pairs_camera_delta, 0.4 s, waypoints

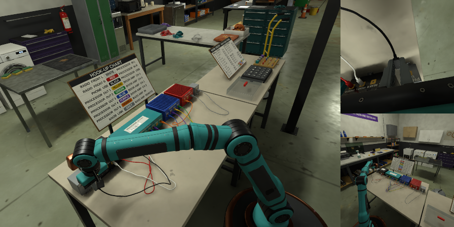R -310 306 868, -7 75 66, -63 48 -61, 12. Base. Camera 815, -5 -82 -57

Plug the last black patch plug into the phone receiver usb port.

position x=-48 y=+26 z=+37 rotation rx=-0.2 ry=-4.1 rz=-2.0 grip=-12 | base forward=+0 left=+0 turn_left=+0.0
